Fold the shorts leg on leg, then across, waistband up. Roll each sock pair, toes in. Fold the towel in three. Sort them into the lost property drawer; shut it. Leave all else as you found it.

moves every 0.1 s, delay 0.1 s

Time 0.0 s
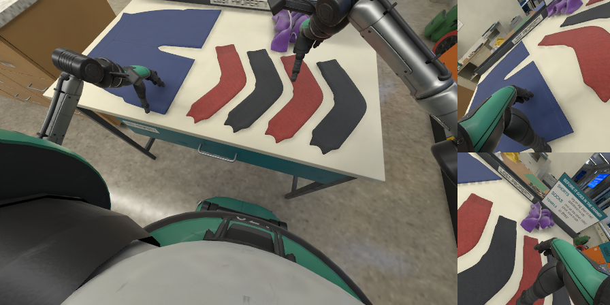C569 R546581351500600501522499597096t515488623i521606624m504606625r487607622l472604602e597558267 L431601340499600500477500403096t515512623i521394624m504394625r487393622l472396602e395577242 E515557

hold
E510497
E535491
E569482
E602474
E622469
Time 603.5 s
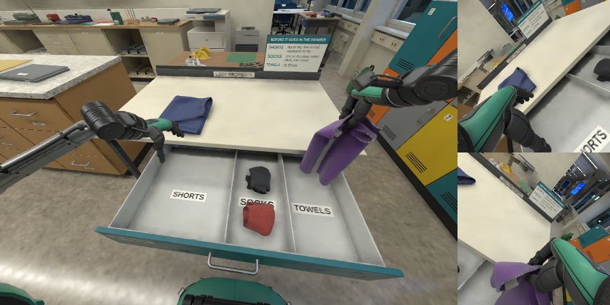C548 R583569342501599514509486599007t515530625i522551626m504552625r488546621l472588610e628538241 L450592338503599510469511406096t515511623i521395625m504396625r488395622l472400605e383559249 E506536

hold
hold
hold
hold
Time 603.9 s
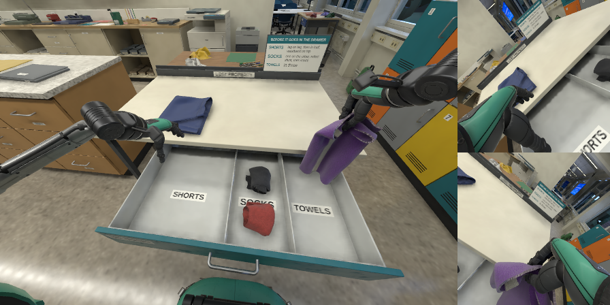C548 R583569342501599514509486599007t515530625i522551626m504552625r488546621l472588610e628538241 L450592338503599510469511406096t515511623i521395625m504396625r488395622l472400605e383559249 E506536

hold
hold
hold
hold
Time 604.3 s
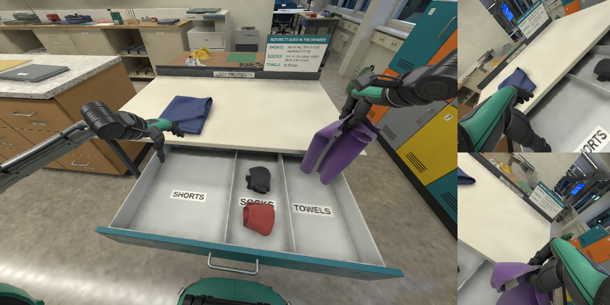C548 R583569342501599514509486599007t515530625i522551626m504552625r488546621l472588610e628538241 L450592338503599510469511406096t515511623i521395625m504396625r488395622l472400605e383559249 E506536

hold
hold
R500500501500499500500
R500500502501497500500
R500501503501494500500
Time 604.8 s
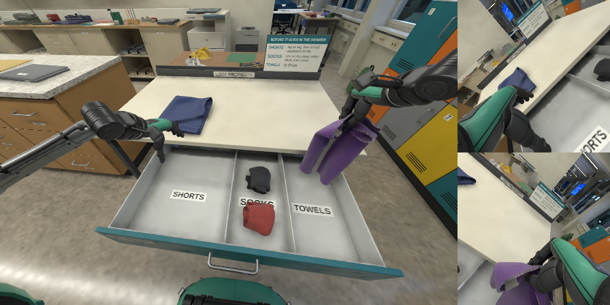C548 R583569343501599514507486599007t515530625i522551626m504552625r488546621l472588610e628538240 L450592338503599510469511406096t515511623i521395625m504396625r488395622l472400605e383559249 E506536

R500501503501493500500
R500503504501491501500
R500504504501490501500
R500506503501489500500
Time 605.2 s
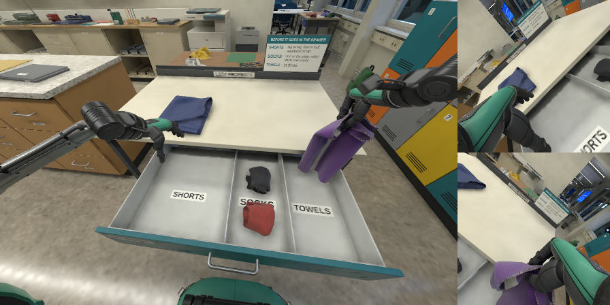C548 R583571344499599515495485599007t515530625i522551626m504552625r488546621l472588610e628538240 L450592338503599510469511406096t515511623i521395625m504396625r488395622l472400605e383559249 E506536

R500507501502489500500
R501508500502489500500
R500507500501489501500
R500508500501491501500
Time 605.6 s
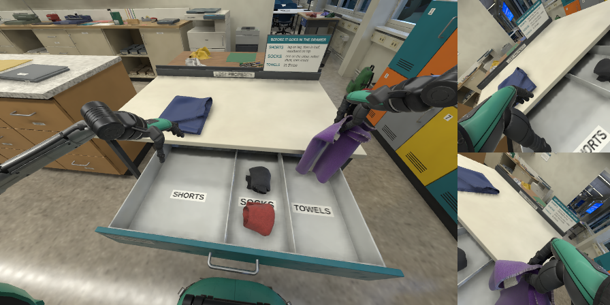C548 R583574345496599516480483596007t516530625i522551626m504552625r488546621l472588610e629539238 L450592338503599510469511406096t515511623i521395625m504396625r488395622l472400605e383559249 E506536

R500510499502494500500
R500512495502497500500
R499514492502499501500
R499515490502501501500
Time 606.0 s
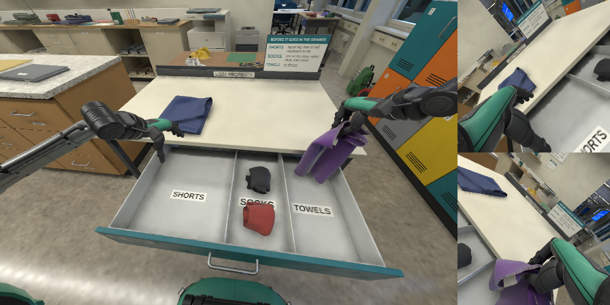C548 R583579343494598519474481595007t517530624i522552626m504551625r488545621l472588610e629540235 L450592338503599510469511406096t515511623i521395625m504396625r488395622l472400605e383559249 E506536

R499514490502502500500
R499513490502502500500
R499512489501502500500
R499512488501502500500
